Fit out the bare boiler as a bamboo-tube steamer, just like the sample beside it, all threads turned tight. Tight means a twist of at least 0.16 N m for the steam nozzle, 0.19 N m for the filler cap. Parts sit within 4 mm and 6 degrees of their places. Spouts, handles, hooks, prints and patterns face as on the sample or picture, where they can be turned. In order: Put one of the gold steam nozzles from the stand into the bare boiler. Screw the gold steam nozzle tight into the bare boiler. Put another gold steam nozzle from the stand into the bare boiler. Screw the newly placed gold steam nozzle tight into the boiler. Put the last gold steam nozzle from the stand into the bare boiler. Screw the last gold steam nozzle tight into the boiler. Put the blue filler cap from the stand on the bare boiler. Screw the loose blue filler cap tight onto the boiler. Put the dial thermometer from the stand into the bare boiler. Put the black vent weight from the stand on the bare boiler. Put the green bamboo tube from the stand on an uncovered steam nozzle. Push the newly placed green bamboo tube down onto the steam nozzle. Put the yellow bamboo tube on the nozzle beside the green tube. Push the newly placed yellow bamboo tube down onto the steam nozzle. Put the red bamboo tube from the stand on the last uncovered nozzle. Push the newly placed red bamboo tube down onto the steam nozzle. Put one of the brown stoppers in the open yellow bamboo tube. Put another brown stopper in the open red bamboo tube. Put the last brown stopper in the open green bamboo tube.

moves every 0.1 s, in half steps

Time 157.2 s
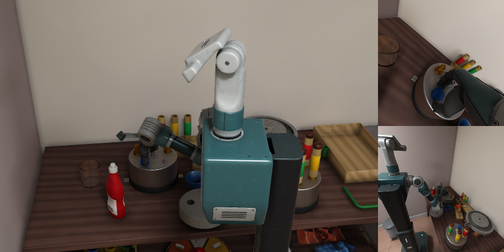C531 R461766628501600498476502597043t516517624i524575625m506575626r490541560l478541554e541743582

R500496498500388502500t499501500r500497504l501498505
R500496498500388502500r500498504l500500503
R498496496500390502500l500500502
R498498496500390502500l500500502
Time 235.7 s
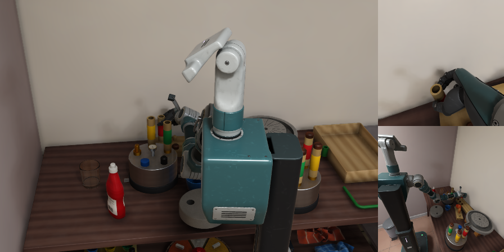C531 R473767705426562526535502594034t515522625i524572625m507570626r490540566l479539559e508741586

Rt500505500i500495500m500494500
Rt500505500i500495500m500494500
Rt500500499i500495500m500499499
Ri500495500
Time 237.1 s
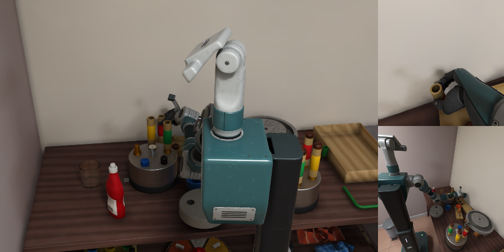C531 R473767705426562526535502594025t515526624i523566625m507565625r490540560l479540554e508741586

R500468498t503529490m499485494r500501497l500500498
R500444496500502500500l500501498
R502426496500504500500
R500408494500506500500r500501499
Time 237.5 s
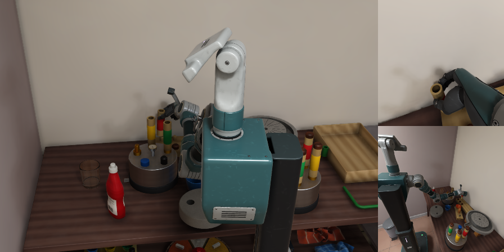C531 R473758705427562527537502593025t515526624i524566625m507565625r490541557l478541552e506741586

R498394490502508500500
R495386482502510500500
R491386472500510500500r499501499
R488390457500510500500e470488501
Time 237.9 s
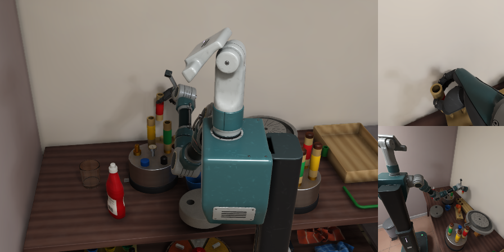C531 R472736702429562532543502590025t515526624i524566625m507565625r490542556l478541551e500738587

R483398443500510500500e468492493
R477410431500510500500e465498482
R472420419500510500500e461500476
R466434408500510500500
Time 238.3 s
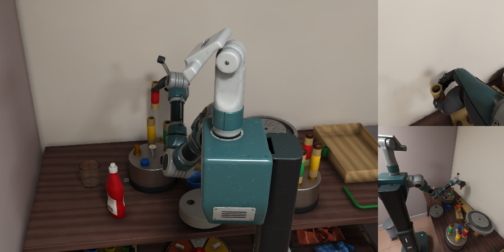C531 R468718690432563538549501587025t515526624i524566625m507565625r490542556l478541551e493738583

R465444402500510500500
R463454398500508500500
R461464394498508500500
R459480392498508500500e473514437
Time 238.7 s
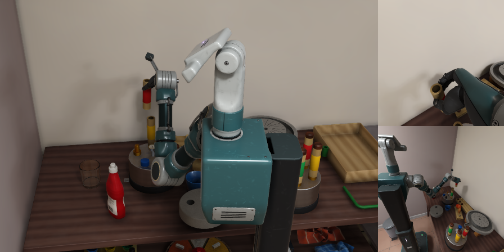C531 R461708670435563543556501583025t515526624i524566625m507565625r490542556l478541551e484739573

R459498390500510498500e487522427
R463526398500510498500e529540433
R468558414500510498500e573554447
R477586439500508500500e606556469
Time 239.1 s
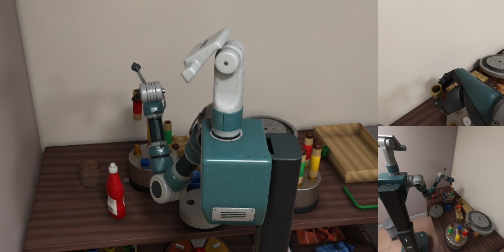C531 R453712651439563548562501578025t515526624i524566625m507565625r490542556l478541551e489746560

R486598463500504500500e619548486
R493588480500502500500e608530503
R496568490e584514512
R498542494e551506514
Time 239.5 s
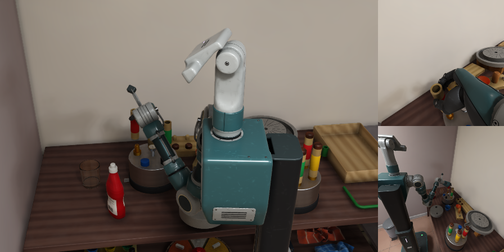C531 R452729646441563550565500576025t515526624i524566625m507565625r490542556l478541551e509754558

Rm498484493e524502509
R500502498500500500500
R502498498
hold
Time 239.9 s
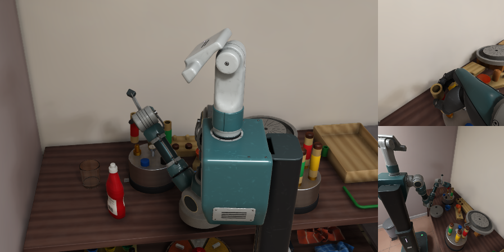C531 R451731646441563550565500576025t515526624i524566625m505565625r490542556l478541551e512754559

hold
hold
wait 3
R504508498496500494500
R506518498494500490500
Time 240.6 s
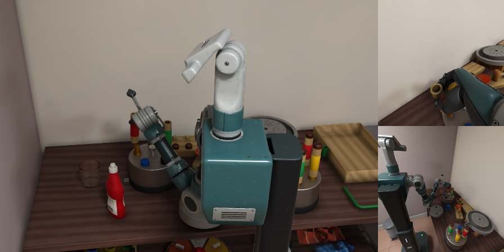C531 R452732646442565549565500576025t515526624i524566625m505565625r490542556l478541551e512754559

R506520498496500490500e514498511
R504518498e523498513
R502516498e527498515
R500516498t501522493i498490497m500489495e521500513
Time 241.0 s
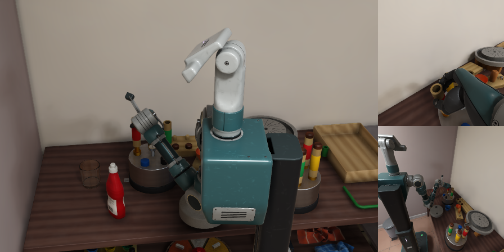C531 R452736646445568548565499576025t516526624i524566625m505565625r490542556l478541551e516754561

Rt500508498i499497499m500496498e514500509
R502504496500502500500t500499500i500501500m500501500
Rt500499500i500501500m500501500
R500500498498502498500t500498500i500502500m500502500
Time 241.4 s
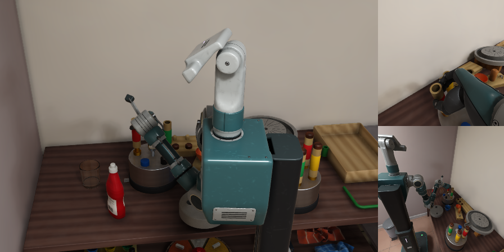C531 R452738646445568549566498575028t516524625i524568625m505566625r490542556l478541551e517754562

R500482500490500492500t500498500i500502500m500502500
R500464502485500483500t500495500i500505500m500506500r500499501l500499501
R498450502479500475500i500505500m501507500r501497503l500499504
R498450500477498473500m501505500r500498506l500499503e443462569
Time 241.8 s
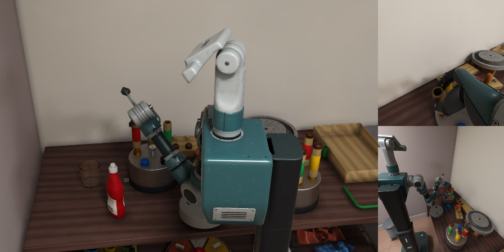C531 R452733646453577542565499576037t516520625i524572625m505572625r490541557l478541553e510750569

R500460500479490477500t499499500l501499506
R504474502483482481500t499505500i500497500m501497500r500500507l501499505
R504484502485476483500t500507500i500495500m500495500
R502488502487472485500t500506500
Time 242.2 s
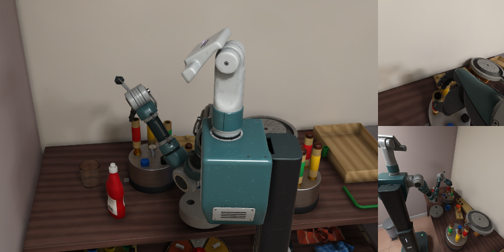C531 R452727646461588527557500582034t515523625i524571625m506571625r490540565l479539559e504745579

R502492502489468485500t500505500i500495500m500495500
R502494502489468483500t500505500i500495500m500495500
R502494502491468484500t500505500i500495500m500495500
R502492502493468484500t500505500i500495500m500495500
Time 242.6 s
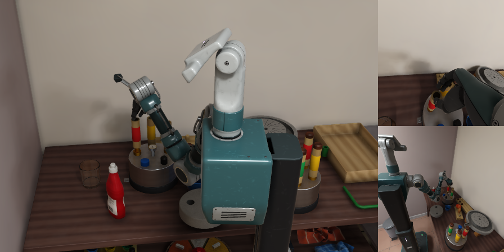C531 R452726646467594512537501593021t515529625i524565625m506565625r490540566l479539559e505742584

R502494502493468484500t500505500i500495500m500495500
R502492502495468482500t500505500i500495500m500495500
R500494500495468482500t500505500i500495500m500495500e515480531
R500492500497468482500t500505500i500495500m500495500
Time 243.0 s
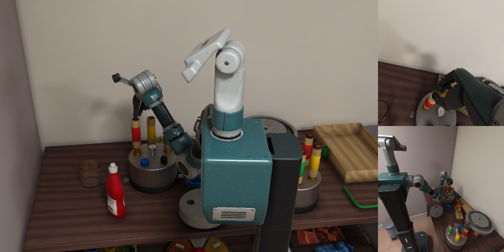C531 R453726647477597501516502599009t515535625i524559625m506559625r490540566l479539559e507738590

R500492500499468484500t500505500i500495500m500495500
R500494500501468482500t500505500i500495500m500495500
R500494498501468482500t500505500i500495500m500495500
R500494498503468482500t500505498i499497499m500498499
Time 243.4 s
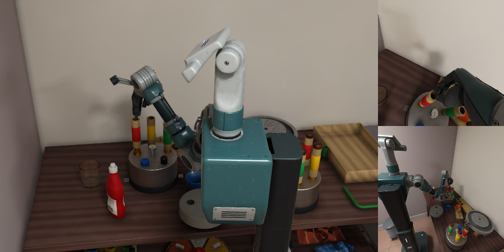C531 R453725647490599497494502600000t515541625i524553626m506553625r490540566l479539559e510735595

R500494498503470484500t501513495i498493497m500494497r500501498l500500499
R500494498505474484500t502522490i497489495m499490494r500500497l500500497
R502494498502482490500t501514495i498493498m499493497r500500497l501500497
Rt500504499i499497500m500498500r500500497l501501497
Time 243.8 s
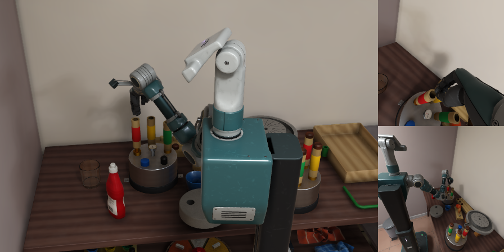C531 R453724647501600498476502597000t515545623i524551625m506550624r490540563l479539557e512732598

Rt500501500i499498500m500500501r500500497l501501498
Rm500499500r500500497l500500498
Rt500504499r500501498l500501498
R498504496l500500499
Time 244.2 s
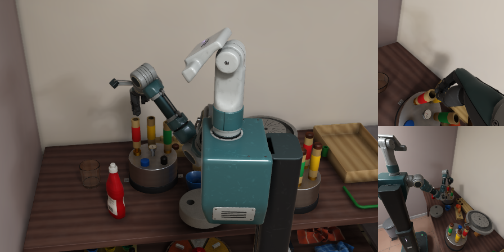C531 R453724647501600498475502597000t515543624i523551626m506551625r490540560l479540554e512732598

R492512494
R490520494r499501501l500500501
R494520496l500500501
R500520498r500500501
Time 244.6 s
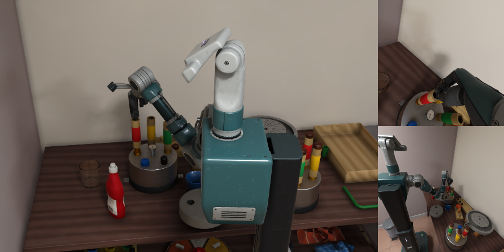C531 R451727647501600498475502597000t515543624i523551626m506551625r490541560l478540555e512734596

R502520498
R504524496i500498499
R502534496
R502544496498500498500t500504499
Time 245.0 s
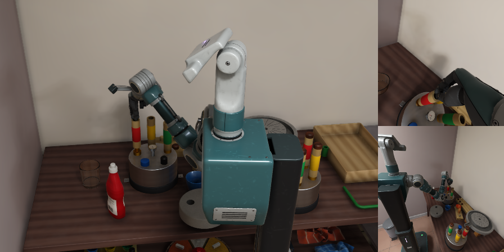C531 R451728647499600500475500597000t515542625i523549625m506550624r490541561l478540555e513735595

R502552498t501504498
R502558496t501505498i500501500
R502558496
R500552494t501505498i501502501
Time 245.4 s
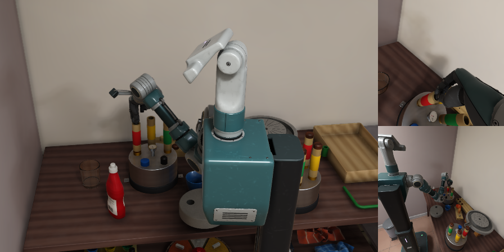C531 R452733647498600500476499597000t514541624i523547624m506549624r490541561l478540555e515737593

R500542494i501503501
Rt500505498
Rm500502501
hold
Rt500505499
Rt500504499
Ri501504502
hold
R500532492t500504498
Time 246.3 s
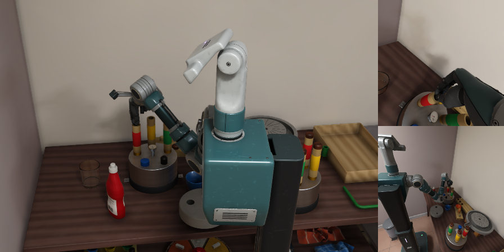C531 R451734647498600500476499597000t514541624i523547623m506549623r490541561l478540555e515737593

R500514494i502504502e506498504
R502494498
R508468508496504498500
R519448519498508504500t500503499m500501500
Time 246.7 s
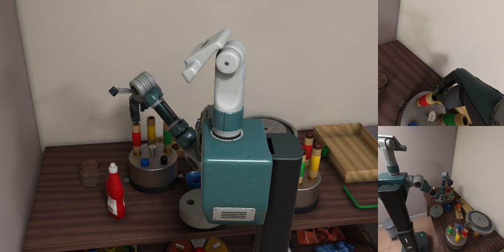C531 R452731649500600498477502597000t514542623i525551625m506551625r490541561l478540555e514736595

R546456540500514508500t499496500i501506501m500506501r500500501l501499501
R573482561500516508500t499484501i502516501m500517501r500500502l500500502
R591502576500516508500t499476501i501520501m500517501r499501503l500500503
R590506580500516510500i500518500m500518501r499500503l500500503
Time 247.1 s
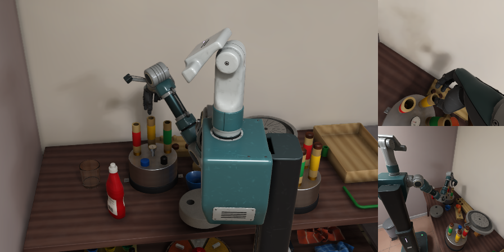C531 R466727662493600497487502599028t514525624i526568626m506567626r490541563l478540557e517734597

R588510580500518510500i498510499m500510500r500500502
R586514578500518508500t501496500
R585528574500518508500t501499500r500499501l500499501
R579544570502518508500t501500500e526504497
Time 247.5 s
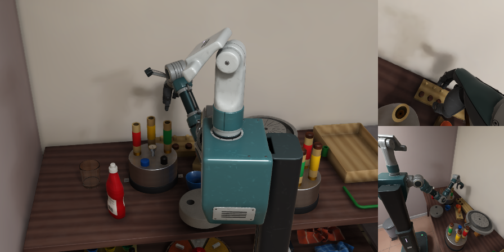C531 R482732677486599497499503600042t514518624i524575625m506575626r490541565l478539559e522733598

R567568561502518510500r500499501e523512487
R554586551502516508500t501501500i499500500
R536602536502514508500l501500500
R521610523504514506500
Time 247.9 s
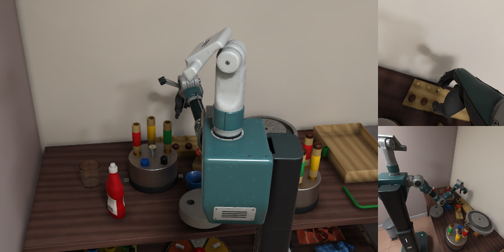C531 R492749687480598499510503599041t515519624i524575625m506575625r490540566l479539559e525737594

R508618510502512506500
R498618502502510504500
R494614498502508504500
R494604498502508504500
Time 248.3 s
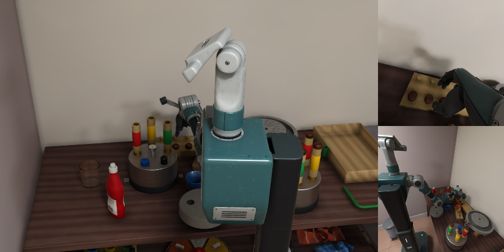C531 R492772688477597501517503599041t515519624i524575625m506575625r490540566l479539559e524742587

R496580498
R496554498
R498526498502502500500
hold
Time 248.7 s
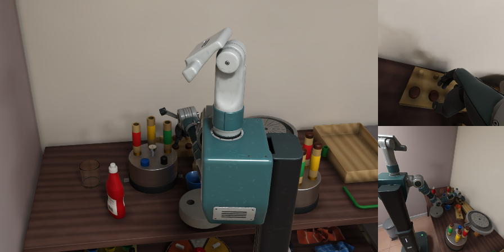C531 R491782689476597502519502598041t515519624i524575625m506575625r490540566l479539559e523744584

R500498498
hold
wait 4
R496514500
R494528502
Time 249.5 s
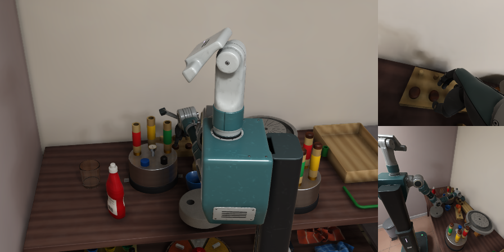C531 R490783689476597503519502598041t515519624i524575625m506575625r490540566l479539559e522744584

R492534500
R494524500t500502500i500497500m501497500
R496514498t500504500i500495500m501495500
Rt500504500i500495500m500495500
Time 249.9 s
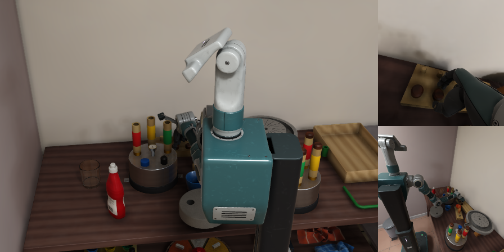C531 R489788689476597503519502598037t515521624i524572625m507572625r490540566l479539559e521744584

Rt500504500i500495500m500495500
Rt500503500i500495500m500495500
Rt500503500i500495500m500495500
Rt500504500i500495500m500495500
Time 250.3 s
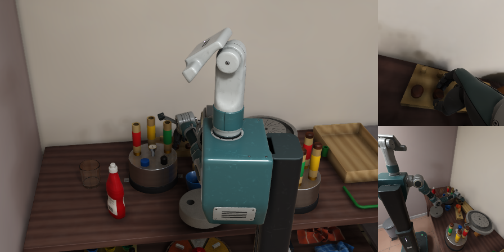C531 R489788689476597503519502598028t515524624i524566626m507567625r490540566l479539559e521744584

Rt500499500i500499500m500495500
Rt500501500i500499500m500499500
Rt500508498i499496498m499497498r500500499l500500499
Rt501517496i499492497m499495497r500500497l500500497
